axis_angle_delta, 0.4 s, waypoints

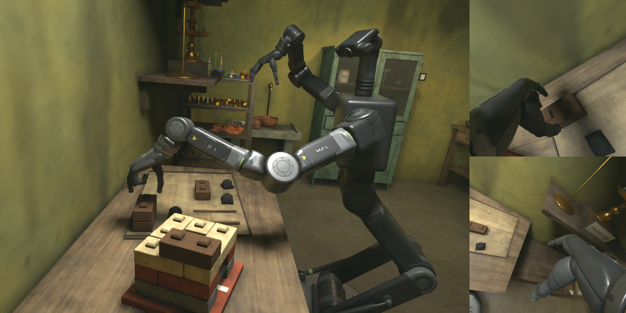R 406 -163 1240, 0 0 -100, 100 0 0, 96, tips 15 -12 123, 21 106 124, 4 106 125, -13 107 122, -28 104 102. L 657 445 926, -1 -1 -100, -94 -34 1, 46, tips 15 -5 124, 15 -88 126, 6 -43 74, -10 -40 66, -22 -39 60. Base. Camera 234 1209 1324, 19 -93 -31, -97 -22 8

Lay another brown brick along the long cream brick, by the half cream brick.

right position: 0.0 0.0 0.0; thumb: 0.0 0.0 0.0
left position: 0.1 0.3 -5.1; rotation: 0.98 -0.19 -0.01 0.6; gripper: 4.6; thumb: 0.0 0.0 0.0; index: 0.0 0.0 0.0; middle: 0.0 0.0 0.0; ring: 0.0 0.0 0.0; little: 0.1 0.0 -0.1
base: 0.0 0.0 0.0
